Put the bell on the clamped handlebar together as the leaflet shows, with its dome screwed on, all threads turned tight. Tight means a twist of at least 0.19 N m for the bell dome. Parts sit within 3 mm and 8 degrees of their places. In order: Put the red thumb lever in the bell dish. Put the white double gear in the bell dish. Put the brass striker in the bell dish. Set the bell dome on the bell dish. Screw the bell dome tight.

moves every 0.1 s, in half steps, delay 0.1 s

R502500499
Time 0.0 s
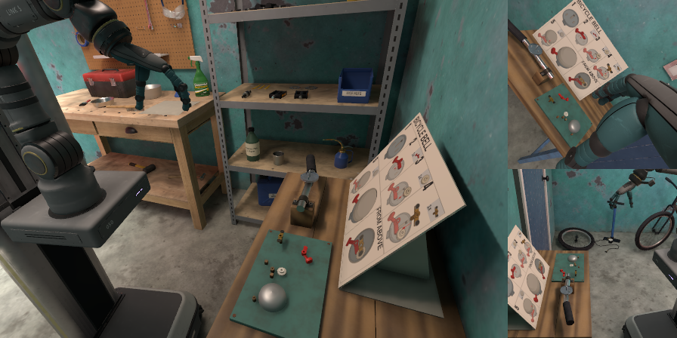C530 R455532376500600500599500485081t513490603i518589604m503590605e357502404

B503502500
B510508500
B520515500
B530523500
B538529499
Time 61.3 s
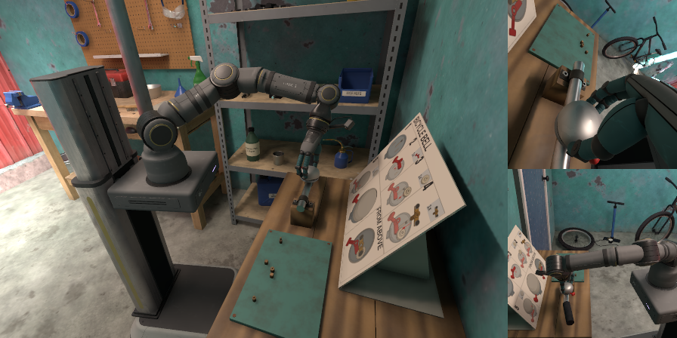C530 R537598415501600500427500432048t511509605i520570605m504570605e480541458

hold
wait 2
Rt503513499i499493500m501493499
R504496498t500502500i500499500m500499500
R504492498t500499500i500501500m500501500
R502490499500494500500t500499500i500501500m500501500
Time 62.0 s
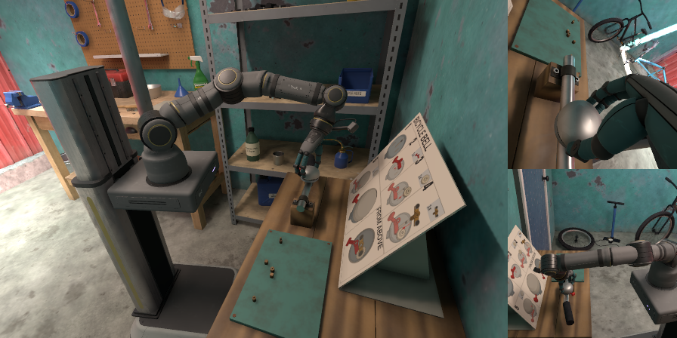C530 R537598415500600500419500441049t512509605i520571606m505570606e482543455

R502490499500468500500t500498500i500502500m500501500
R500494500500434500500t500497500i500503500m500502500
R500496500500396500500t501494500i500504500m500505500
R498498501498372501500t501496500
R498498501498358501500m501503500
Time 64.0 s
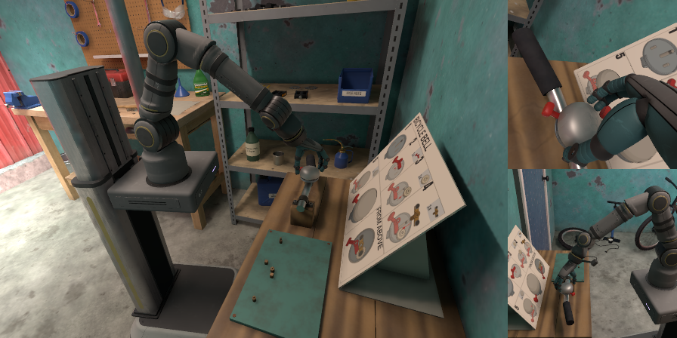C530 R537597415499600498595502530060t512503605i520576606m505576606e450508424

R502500499504354498500
R500504496504362500500
R498506496503378501500
R498506495503412501500
hold
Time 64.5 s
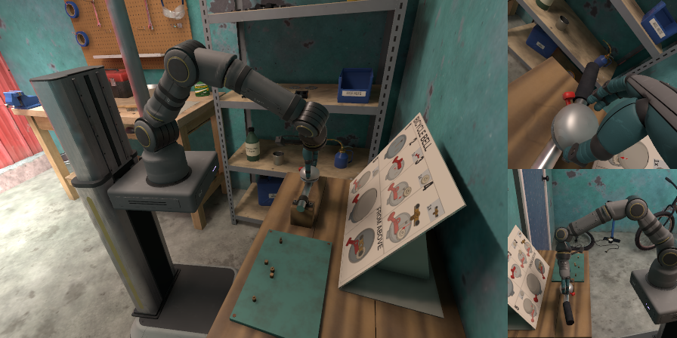C530 R537597415500600499528501596060t512503605i520576606m505576606e464521411

hold
hold
hold
R500502500500502500500
R500504500500506500500t500504500i500496500m500495500
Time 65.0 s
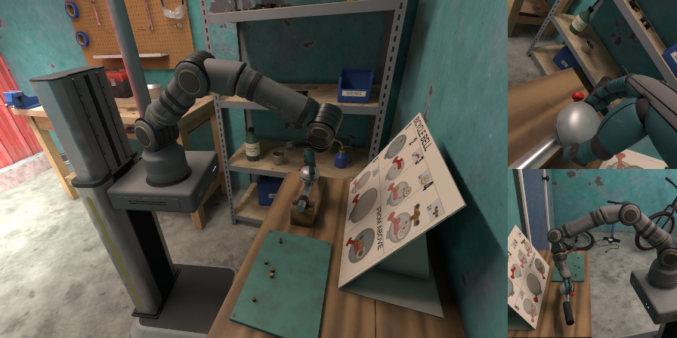C530 R537598415500600500507500600060t512503605i520576606m505576606e468525410

R500504500500508500500
R500502500500514500500t500504500i500496500m500495500
R500500500500536500500t500499500i500496500m500495500
R500500500500562500500i500496500m500495500
R500498500500592500500i500496500m500500499
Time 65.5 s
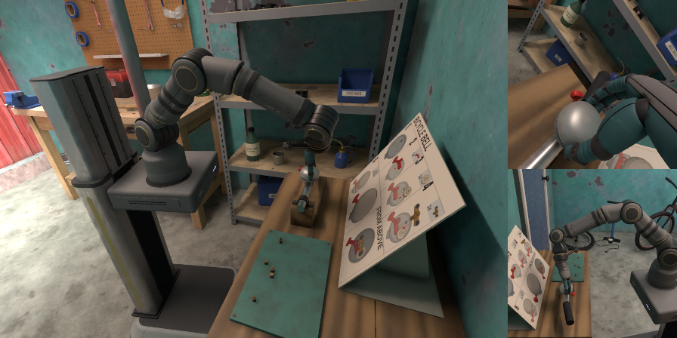C530 R537599415500600500520500598054t512504605i520571606m505570606e466524410

R499498498500614500500t501508500i500499500m500497499
R499500498500626500500t501517499i499496499m500494498
R499500498500630500500t502524498i499493499m500490498
R499500498500626500500t502521498i499492499
R497500499500622500500t503522497i499490499m500488498
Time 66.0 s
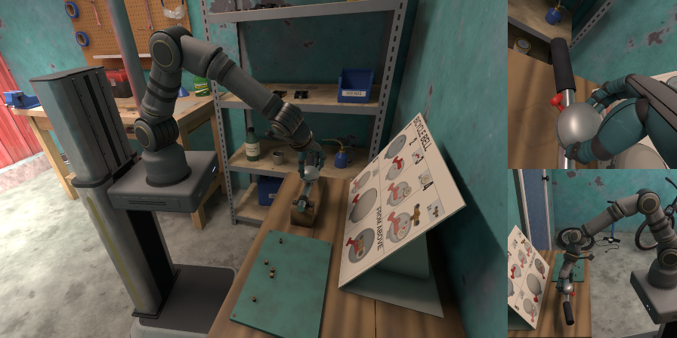C530 R537599415500600500586500551049t512507605i520569605m505569605e454511418

R497502499500610500500
R498502501499596498500
R498502501499584498500i499489499
R501502502500580500500
R501502502500580500500e516514602
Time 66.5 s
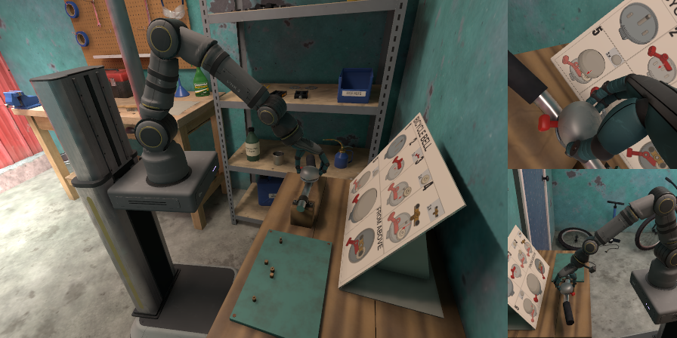C530 R537599415500600501596500473049t512508604i520570605m506569605e450507436

R501502502498584501500
R500502500496592502500
R500500500496608502500
R501498502496620502500e547578621
R501498502496628502500
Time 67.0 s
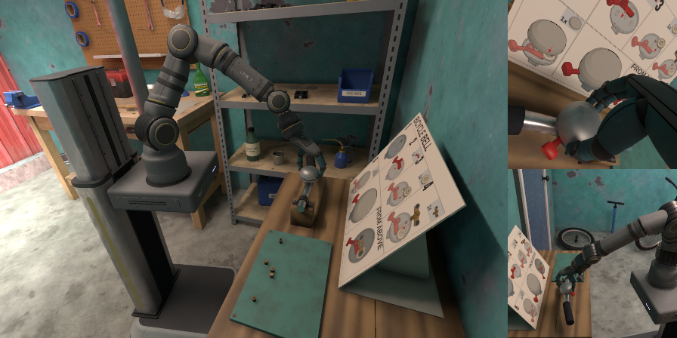C530 R537599415500600502563501423049t513508604i521570605m506569605e454512455

R501500502496630502500
R501500502496632502500
R502500504496632502500
R502500504499632503500
R502502504499624503500
